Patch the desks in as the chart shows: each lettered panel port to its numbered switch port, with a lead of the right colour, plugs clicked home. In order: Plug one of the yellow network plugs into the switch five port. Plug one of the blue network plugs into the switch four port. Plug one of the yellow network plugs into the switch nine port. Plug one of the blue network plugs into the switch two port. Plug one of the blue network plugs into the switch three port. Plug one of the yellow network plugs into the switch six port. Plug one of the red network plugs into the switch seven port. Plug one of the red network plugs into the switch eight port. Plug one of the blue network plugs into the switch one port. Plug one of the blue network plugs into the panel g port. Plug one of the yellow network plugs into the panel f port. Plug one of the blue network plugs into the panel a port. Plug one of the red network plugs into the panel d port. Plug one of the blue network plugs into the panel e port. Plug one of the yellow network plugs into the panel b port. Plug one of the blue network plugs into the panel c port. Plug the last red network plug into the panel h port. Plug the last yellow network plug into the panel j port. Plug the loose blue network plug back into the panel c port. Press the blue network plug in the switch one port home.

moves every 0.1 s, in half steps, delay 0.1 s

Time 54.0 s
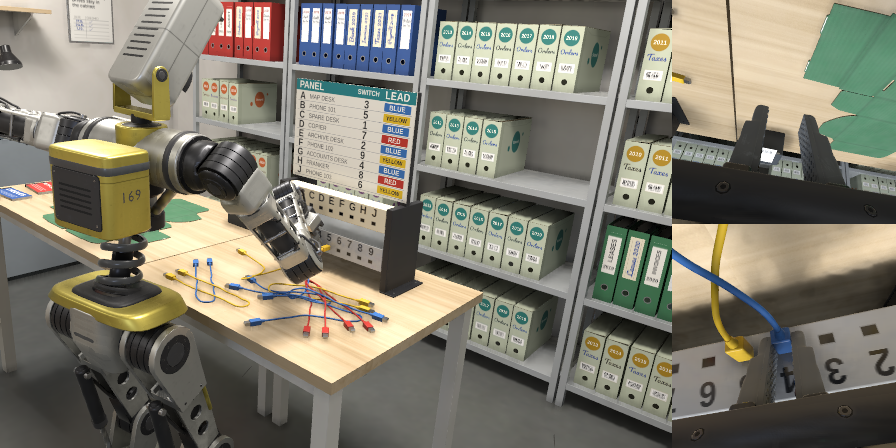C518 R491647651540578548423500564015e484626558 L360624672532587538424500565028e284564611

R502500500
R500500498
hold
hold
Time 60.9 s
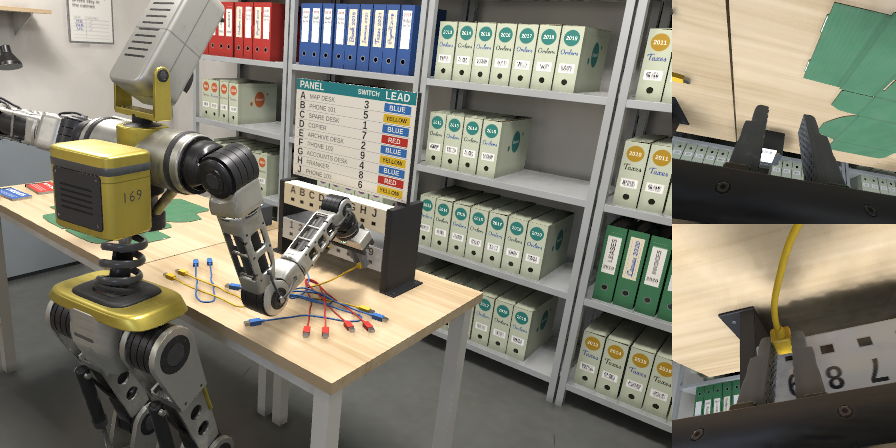C518 R523647615537582544424500565015e466639541 L360624673532587538424500564028e284565611

hold
hold
R503502508
R508504515502498500500
R512502517
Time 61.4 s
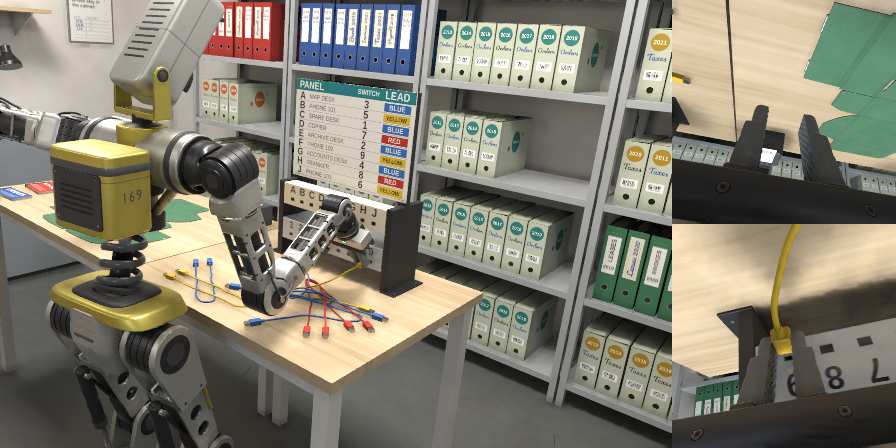C518 R523647617537582544424500565015e466639542 L360624673532587538424500564028e284565611

R514500514
R514498514
R514502516
R514502518
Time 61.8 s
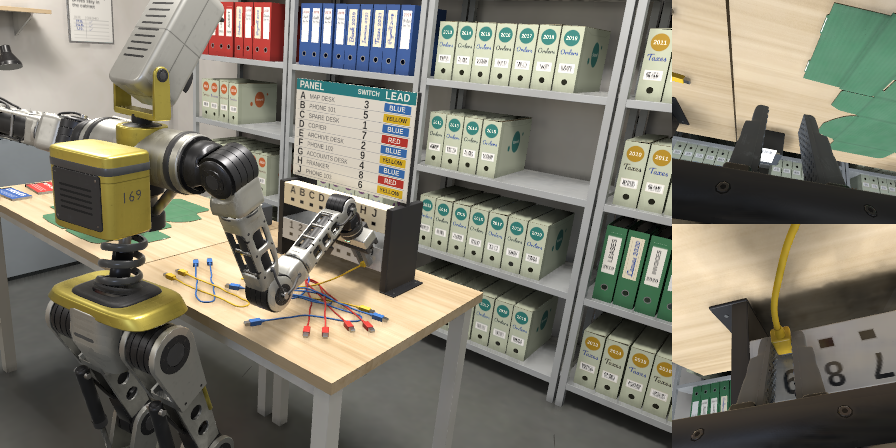C518 R526647619537582544423500564015e468638544 L360624672532587538424500565028e284565611

R517502520
R514502518502500498500
hold
R505502507
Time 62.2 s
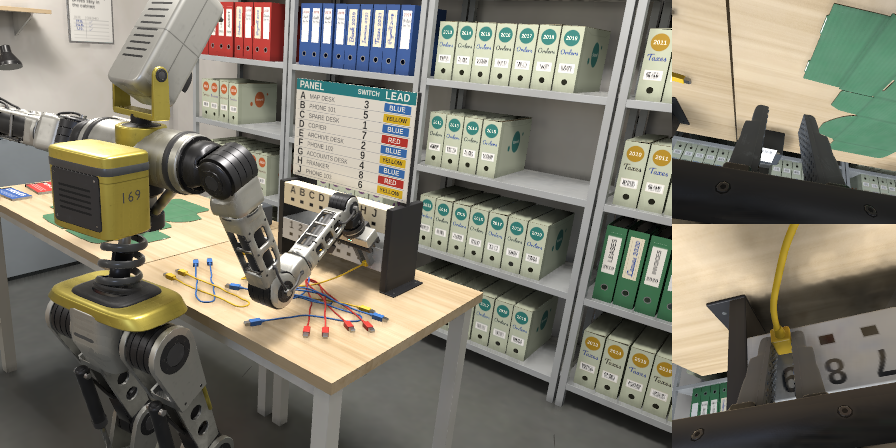C518 R527647620536583543423500564015e469637546 L360624672532587538424500565028e284565611

R500502500
hold
R500502500
hold
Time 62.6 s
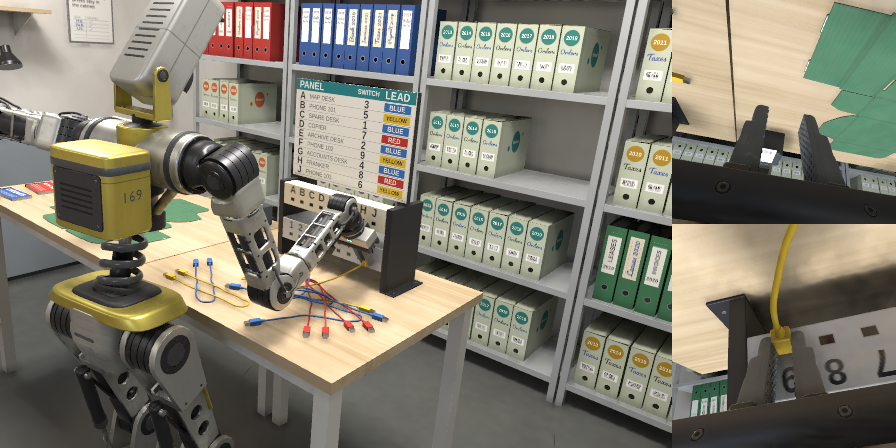C518 R527647620537582544423500564015e469638545 L360624673532587538424500564028e284565611

hold
R500502500500500500511
hold
hold
hold
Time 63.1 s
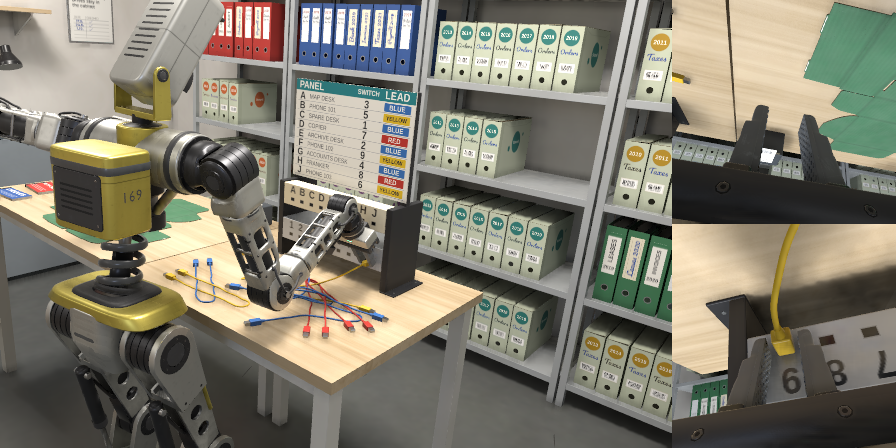C518 R527648620537581545423500564026e469638545 L360624673532587538424500564028e284565611

R496490497
R489474489
R476460483500494500503
R457458479500480500500
